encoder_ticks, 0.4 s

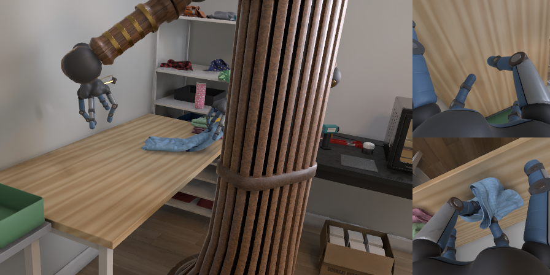R joints 88 48 -134 122 36 -61 -8, 439 -138 886, 20 36 -91, 45 79 41, 2, tips 0 -9 175, 115 0 177, 0 12 175, -116 0 177. L joints 92 53 -102 109 66 -95 81, 472 425 974, -13 -22 -97, -48 -84 26, 44, tips 0 32 179, 146 0 157, 0 -31 179, -145 0 159. Torso joints 557. Base. Camera -981 888 1427, 78 -54 -32, -54 -83 9
3054,2597,526,3435,2455,1355,1960,2,0,-9,175,115,0,177,0,12,175,-116,0,177,3098,2654,888,3284,2803,972,2967,44,0,32,179,146,0,157,0,-31,179,-145,0,159,557,0,0,2048

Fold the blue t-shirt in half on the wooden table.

3042,2593,538,3444,2455,1334,1970,0,0,6,165,115,0,178,0,-11,159,-116,0,177,3098,2654,888,3284,2803,972,2967,44,0,32,179,146,0,157,0,-32,179,-146,0,158,557,0,0,2048
